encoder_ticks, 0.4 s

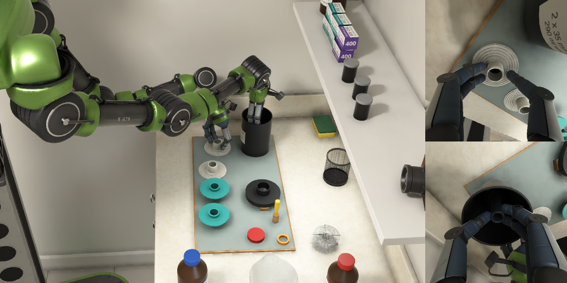R joints -26 54 38 18 -58 149, 725 122 135, -2 -3 -100, -62 -78 4, 15, tips 0 -16 145, 12 16 147, -12 16 146. L joints 0 18 84 37 -86 114, 602 158 38, 0 0 -100, 37 -93 0, 36, tips 0 27 146, 12 -26 147, -12 -26 147. Torso joints 685. Base. Camera 104 -1242 1304, 25 72 -65, 95 -32 1
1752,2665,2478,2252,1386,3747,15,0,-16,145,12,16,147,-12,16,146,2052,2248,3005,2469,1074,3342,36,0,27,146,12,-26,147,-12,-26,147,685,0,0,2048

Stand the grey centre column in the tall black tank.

1752,2666,2492,2249,1372,3752,21,0,-19,145,12,20,147,-12,19,146,2053,2250,3001,2470,1075,3340,21,0,19,146,12,-18,146,-12,-18,146,685,0,0,2048
